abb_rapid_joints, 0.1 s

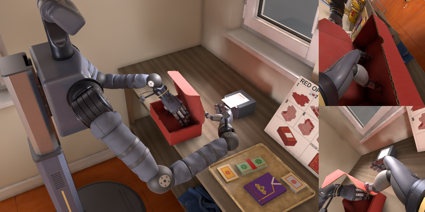R joints 26 35 -19 77 115 -58 3, 579 -172 924, -19 96 -21, 98 20 0, 54, tips 15 13 124, 21 81 125, 4 82 125, -13 82 122, -28 84 109. L joints 27 21 -46 99 44 -60 -40, 499 7 776, 30 0 -96, -17 98 -5, 96, tips 16 10 122, 20 -96 127, 4 -106 125, -12 -107 122, -28 -104 102. Torso joints 686. Base. Camera -63 -1022 1808, 33 71 -63, 89 -45 -5
T_ROB_R: MoveAbsJ [25.5,35.0,-19.1,76.6,115.3,-57.6,3.3], vmax, fine, tool0;
T_ROB_R: g_MoveTo 53.6;
T_ROB_R: Set_thumb [14.9,12.9,124.0];
T_ROB_R: Set_index [21.0,81.3,125.4];
T_ROB_R: Set_middle [4.3,81.7,125.4];
T_ROB_R: Set_ring [-12.5,82.1,121.7];
T_ROB_R: Set_little [-27.6,84.0,109.0];
T_ROB_L: MoveAbsJ [26.6,21.0,-45.8,98.9,44.2,-60.4,-40.3], vmax, fine, tool0;
T_ROB_L: g_MoveTo 96.0;
T_ROB_L: Set_thumb [16.4,10.2,122.4];
T_ROB_L: Set_index [20.3,-96.4,126.6];
T_ROB_L: Set_middle [4.1,-106.2,125.0];
T_ROB_L: Set_ring [-12.5,-106.8,121.7];
T_ROB_L: Set_little [-27.9,-104.1,102.4];
Set_torso [685.9];
Set_base [0.0,0.0,0.0];

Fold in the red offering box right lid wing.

T_ROB_R: MoveAbsJ [27.0,36.9,-18.2,72.7,118.2,-61.3,0.9], vmax, fine, tool0;
T_ROB_R: g_MoveTo 55.0;
T_ROB_R: Set_thumb [14.8,12.0,123.8];
T_ROB_R: Set_index [20.9,81.6,125.5];
T_ROB_R: Set_middle [3.5,81.3,125.3];
T_ROB_R: Set_ring [-12.6,82.3,121.7];
T_ROB_R: Set_little [-27.9,83.5,109.0];
T_ROB_L: MoveAbsJ [26.4,21.1,-45.8,98.4,44.3,-60.0,-40.7], vmax, fine, tool0;
T_ROB_L: g_MoveTo 94.7;
T_ROB_L: Set_thumb [17.9,8.2,122.3];
T_ROB_L: Set_index [20.9,-96.9,126.1];
T_ROB_L: Set_middle [4.1,-106.8,125.7];
T_ROB_L: Set_ring [-12.4,-107.0,121.7];
T_ROB_L: Set_little [-27.9,-104.2,102.5];
